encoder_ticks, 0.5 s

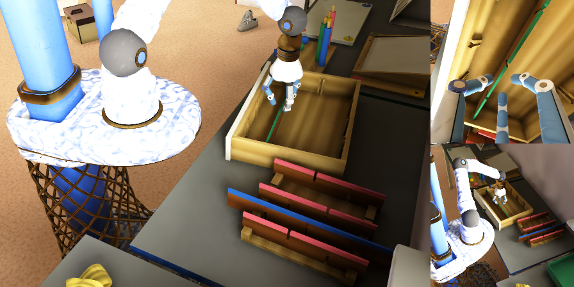R joints -77 54 -65 112 60 57 -11, 435 211 99, 0 0 -100, 99 -11 0, 36, tips 0 -26 147, 23 12 146, -22 13 146. Torso joints 521. Base. Camera 492 -811 791, -19 74 -65, 97 25 0
1172,2658,1309,3319,2728,2701,1920,36,0,-26,147,23,12,146,-22,13,146,521,0,0,2048

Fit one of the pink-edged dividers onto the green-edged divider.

1163,2642,1292,3315,2704,2717,1936,36,0,-26,147,22,12,146,-22,13,146,521,0,0,2048
